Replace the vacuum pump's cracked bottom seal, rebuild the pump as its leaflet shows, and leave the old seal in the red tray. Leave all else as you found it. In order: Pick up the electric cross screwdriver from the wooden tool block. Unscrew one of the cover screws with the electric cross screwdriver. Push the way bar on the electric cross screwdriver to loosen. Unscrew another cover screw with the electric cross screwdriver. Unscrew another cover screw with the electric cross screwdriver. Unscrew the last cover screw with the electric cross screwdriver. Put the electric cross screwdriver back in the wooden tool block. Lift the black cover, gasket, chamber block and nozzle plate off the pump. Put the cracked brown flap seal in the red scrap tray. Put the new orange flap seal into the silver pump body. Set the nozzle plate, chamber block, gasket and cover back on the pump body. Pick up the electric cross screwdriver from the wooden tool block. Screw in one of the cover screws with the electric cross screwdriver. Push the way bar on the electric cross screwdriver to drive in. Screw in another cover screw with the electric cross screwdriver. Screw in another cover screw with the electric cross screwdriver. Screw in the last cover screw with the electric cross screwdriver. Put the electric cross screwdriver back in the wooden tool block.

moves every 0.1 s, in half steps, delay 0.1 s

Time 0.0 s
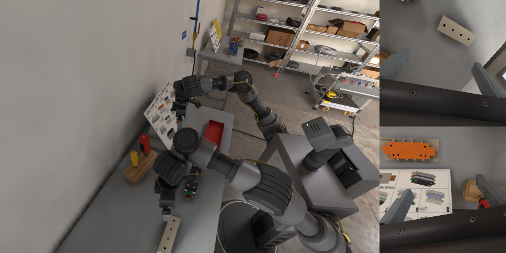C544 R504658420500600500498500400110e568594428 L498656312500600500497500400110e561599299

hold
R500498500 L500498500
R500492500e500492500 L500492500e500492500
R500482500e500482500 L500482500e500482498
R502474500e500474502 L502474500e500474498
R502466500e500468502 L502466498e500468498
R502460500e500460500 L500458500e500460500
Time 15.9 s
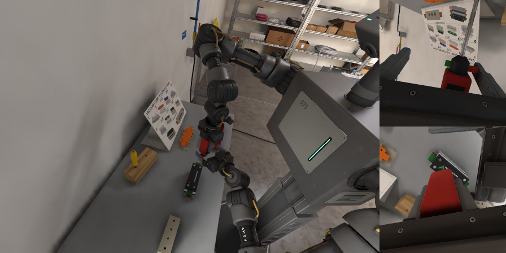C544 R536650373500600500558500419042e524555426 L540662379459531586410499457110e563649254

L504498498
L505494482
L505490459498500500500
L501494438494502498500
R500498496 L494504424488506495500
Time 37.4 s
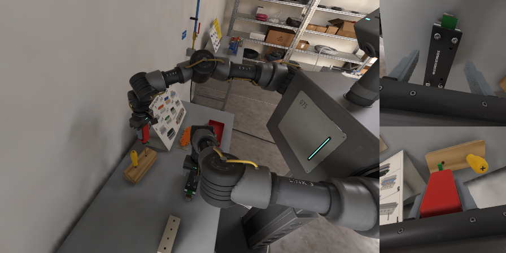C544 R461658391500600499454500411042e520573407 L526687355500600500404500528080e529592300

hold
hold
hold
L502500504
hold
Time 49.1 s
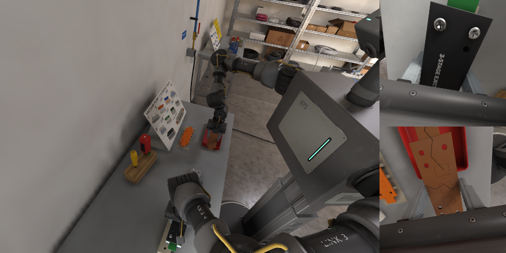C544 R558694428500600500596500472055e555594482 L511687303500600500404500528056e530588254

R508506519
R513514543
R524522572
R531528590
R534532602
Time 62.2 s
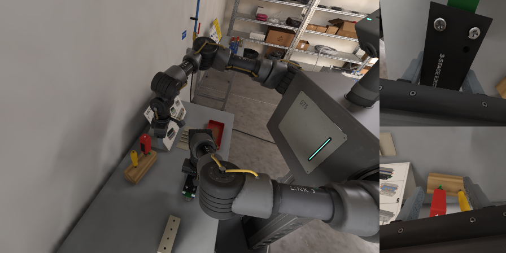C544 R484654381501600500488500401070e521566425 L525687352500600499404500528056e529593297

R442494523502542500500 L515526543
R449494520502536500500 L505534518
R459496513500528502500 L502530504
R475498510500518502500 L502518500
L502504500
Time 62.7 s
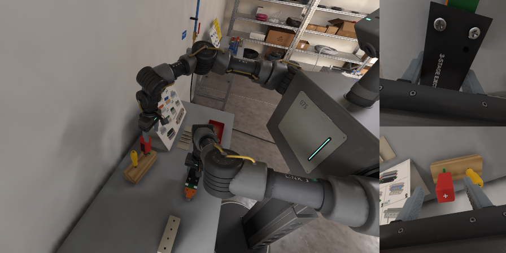C544 R471653387500600500457500410070e520568418 L528694362500600499404500528056e533598308

hold
hold
hold
hold
hold
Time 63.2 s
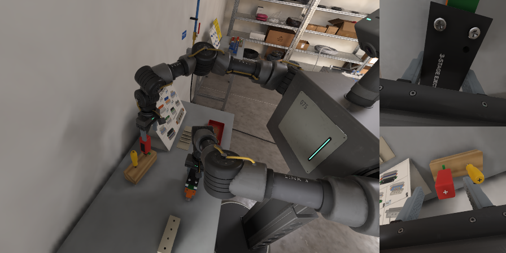C544 R469653387500600500454500411070e520569417 L528695362500600500404500528056e533599308

R502498498 L500494498
R502498498
L502494498
hold
hold
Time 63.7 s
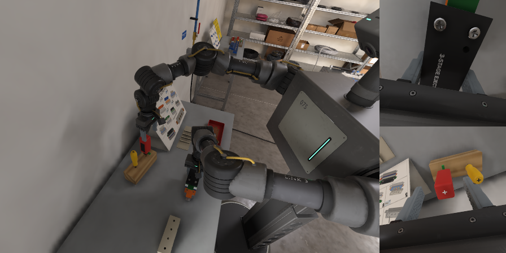C544 R469653387500600500454500411070e520569417 L528695362500600500404500528056e533599308

hold
R494512506 L500498502
R485528513500500502500 L500502502
R479548518498498502500 L502504502
R475560516 L500504500
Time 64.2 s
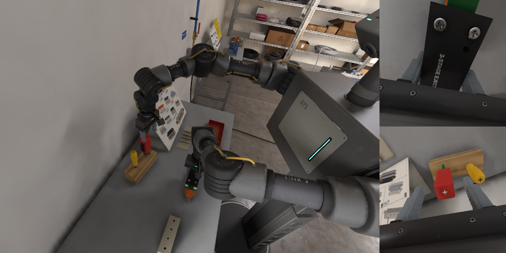C544 R468655388500600500454500411070e520571416 L528695362500600500404500528056e533599308

R477572514500500502500 L500504500
R481572510 L500504500
R487568507500500502500 L502504500
R492558503 L502506500
R496546500 L500508500
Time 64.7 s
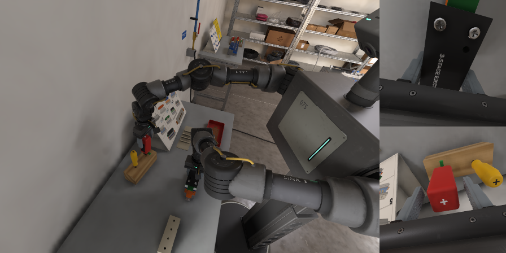C544 R463672391499600499455499411070e520583410 L528698362500600500404500528056e533601309

R498534500500500502460 L500508500
R500520500500500502460 L502504500
R500508500500500500460
R500502500500500500460
R500498498500500500460
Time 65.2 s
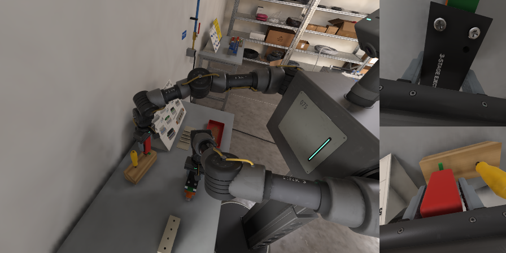C544 R462680392498600499455498411047e520590406 L528700362500600500404500528056e534603309

R502498500500500500490
R502498500500500500490
R502498500500500500490
hold
hold
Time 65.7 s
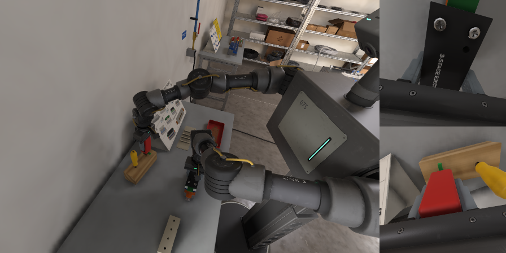C544 R462680391498600499455498411042e520590405 L528700362500600500404500528056e534603309

hold
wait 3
R502498502
hold
hold
L502506500
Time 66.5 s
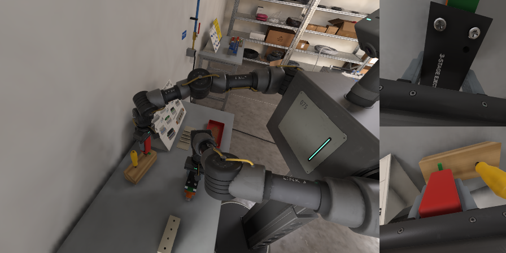C544 R462680391498600499455498411042e520590406 L528700362500600500404500528056e534603309

L502516500
L502520500
L500518500
L502516500
L502514500
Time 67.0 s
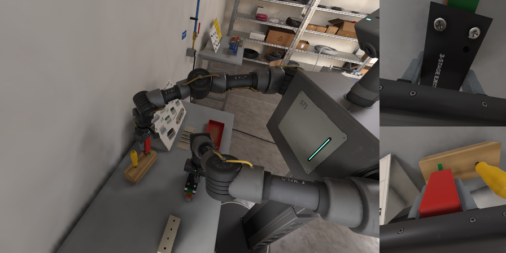C544 R462680391498600498455498411042e520590406 L528705362500600500404500528056e535606310

L502510500
L502512500500500500524
hold
hold
R502498502502500500500
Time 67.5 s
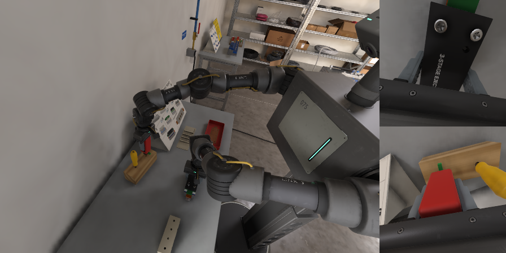C544 R462680391498600498455498411042e520590406 L528708362500600500404500528069e536608311

hold
hold
hold
hold
L500478500
L500454500
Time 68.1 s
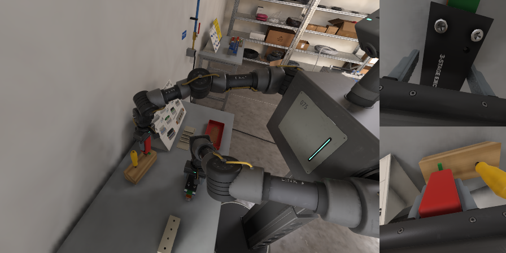C544 R462680391498600498455498411042e520590406 L528708362500600500404500528080e536608311

L500426500e479446488
R502494502 L502414500502498500530
R502476502 L506422500508496501500
R502454500 L508440503516492501500
R502426500 L510458503526488502500
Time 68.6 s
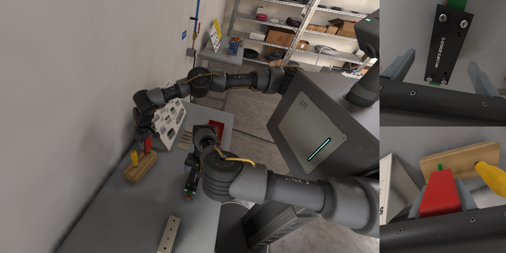C544 R462678392498600499455498411042e520589407 L529691363499600504404498526100e532597306

R502408500502500498500 L512466503532484501500
R502400500 L512470503536482503500
R506402498 L512470505538480503500
R524416496502492498500 L512470505538482503500
R544434496500484498500e509432563 L512470505538482503500
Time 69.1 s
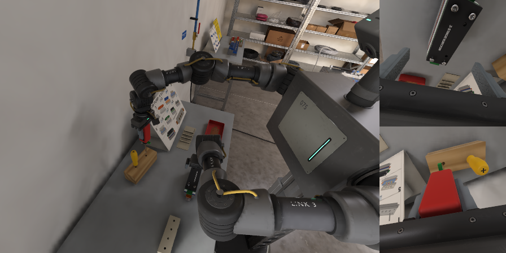C544 R463656392499600500455500411042e520575411 L531682364494595531401490510110e528599286

R570458496500474500500e515438587 L512470505538482503500
R590480497500466500500e519452593 L512468505538482503500
R602494494500460498500e520464579 L512468505538482503500
R604498492498458498500e522468569 L512468503540482503500
R604500492500458498500e521476559 L512468501538482503500
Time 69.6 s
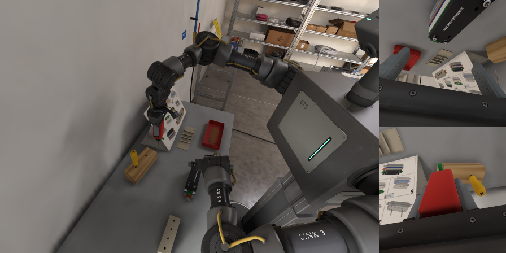C544 R482649391499600501480501402042e523562429 L534674365485580558401488491110e532608265

R604500492500460498500e518486549 L512466499538482503500
R606500490500460498500e515490539 L512466501538482503500
R603500488500460498500e513490531 L510468501538482503500
R601500480500458498500e505496514 L510468503538482503500
R596500472500458498500e500494498 L508470503538482503500
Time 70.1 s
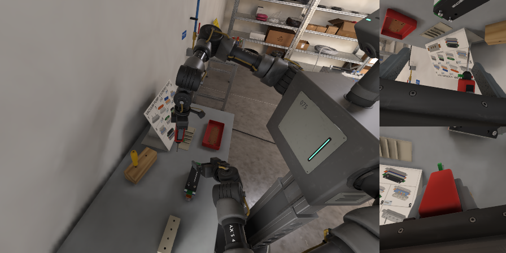C544 R507650389499600501515501401042e527558441 L536666365472557577404491472110e544624248

R591500461500460498500e494492480 L504472506541482505500
R586500451500460498500e489494465 L501478508539482505500
R582498445500460498500e486494447 L496484520528486504500
R576498442500462498500e483496439 L491490535518492503500
R558500451500470498500e485496443 L485500543510496501500
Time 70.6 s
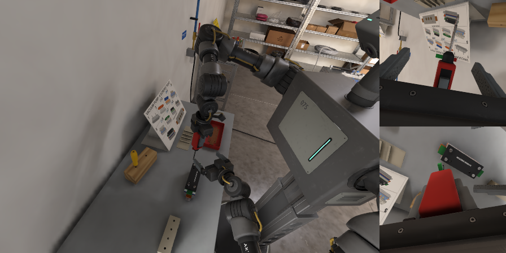C544 R528650378499600501548501412042e526557435 L537660368460533585409499458110e562643243

R539500467500480498500e491498459 L485508539
R521500482500488498500e496496476 L490508525
hold
R502498498
hold
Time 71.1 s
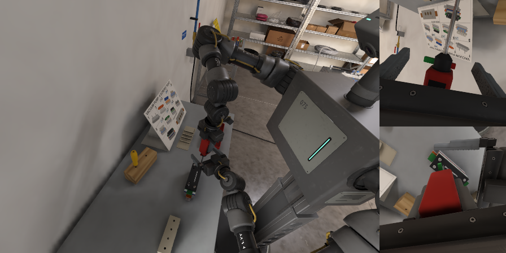C544 R535650372500600501559500419042e523556426 L534661374459531586410500457110e562646250

hold
hold
L500500502
R498498500
hold
R500498500
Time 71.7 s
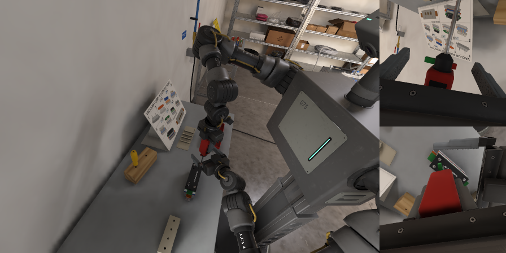C544 R535650372500600500559500419042e523556426 L534661374459531586410500457110e562646250

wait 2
L485500489
L470500478
L466500475
L474498480
L483498487
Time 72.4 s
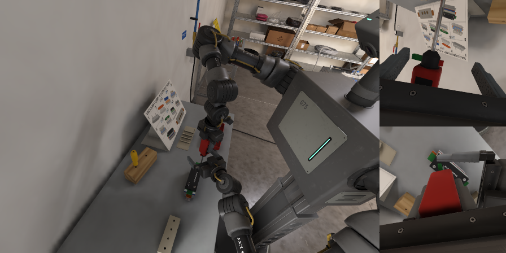C544 R535650372500600501559500419042e523556426 L529661371459531586410500457110e560643247

L489498493
hold
L502500498
L515494487e503496486
R502498500500500500500 L528490472e510494473
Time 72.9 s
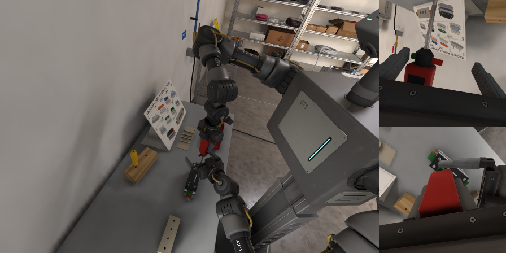C544 R535650372500600500558500419042e523556426 L527661369459531586410500457110e560642245

L533494457494502498500
L526506450488506497500
R500498500 L512524447477510494500
R498500498 L496540446471514490500
R492502481 L486550445465516489500
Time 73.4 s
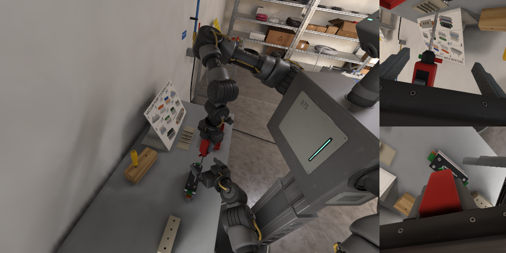C544 R535650372500600500559500419042e523556426 L533662359462538584408499460110e560636236

R487506459 L481552443465516489500
R483510437 L481552439463516489500
R480512423 L481552437463516489500e456430500
R479512419 L483550439463516487500
R478514424 L483548441465514489500
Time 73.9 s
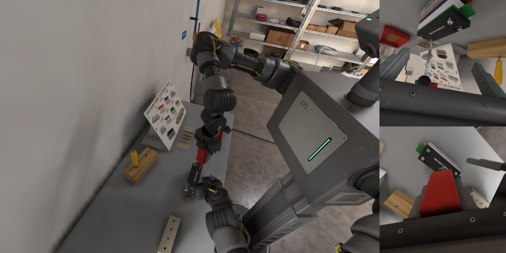C544 R531653359500600501559500419042e522559415 L529676344479567571403497474110e550620232

R481512437 L486540451471512490500
R486508453 L489530463477510492500
R494502472 L494516480486506495500
hold
L502500500
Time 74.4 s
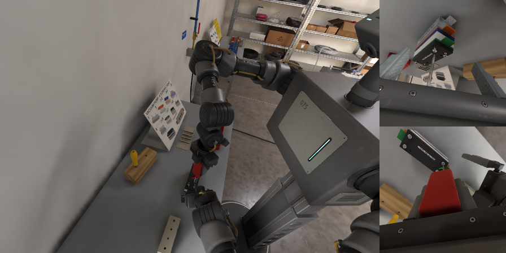C544 R528655346500600500559500419042e521562402 L526684334490581558402500483110e544611234

hold
hold
R500502502
R502506502
R502508502
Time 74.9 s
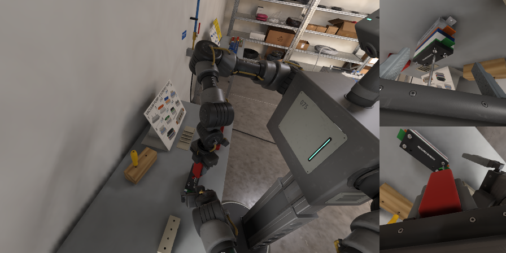C544 R528656347500600500558500419042e521562402 L526684334490581558402500483110e544611234

R502510502
R500516500
R502522500
R500518500e498508500
Re498508502
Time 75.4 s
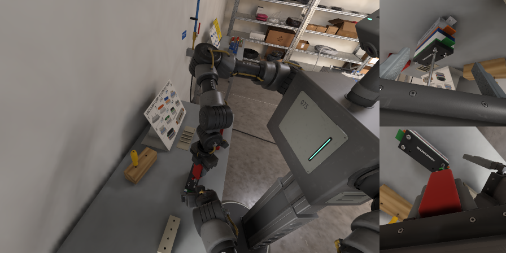C544 R528658347500600500558500419042e521565401 L526683334490581558402500483110e544611234

hold
hold
R498518500
R498518500498500500500
hold
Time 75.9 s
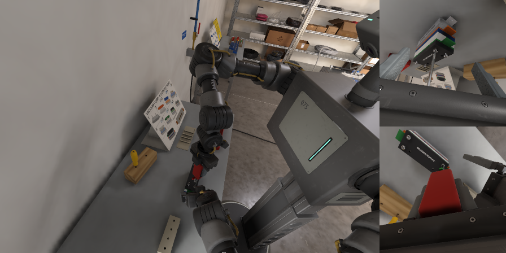C544 R528658347500600501559500419042e521564401 L526684334490581558402500483110e544611234

R500518502
hold
R498518500
R498518500
hold
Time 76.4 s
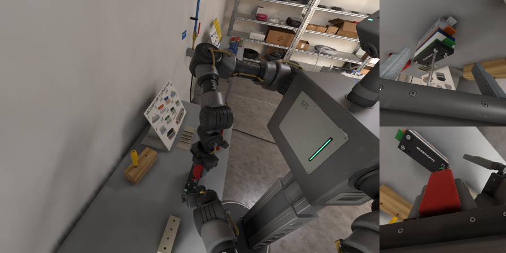C544 R528659347500600500559500419042e521565401 L526684334490581558402500483110e544611234

hold
R498518500
R498518500
hold
hold
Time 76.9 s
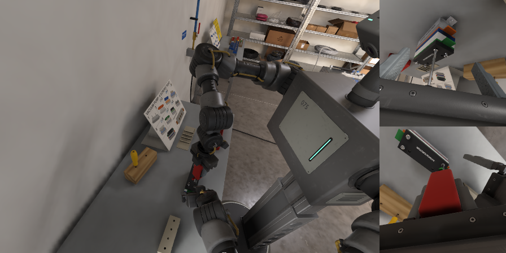C544 R528659347500600500559501419042e521565401 L526684334490581558402500483110e544611234

R498518500
R498518500
hold
hold
R500518500
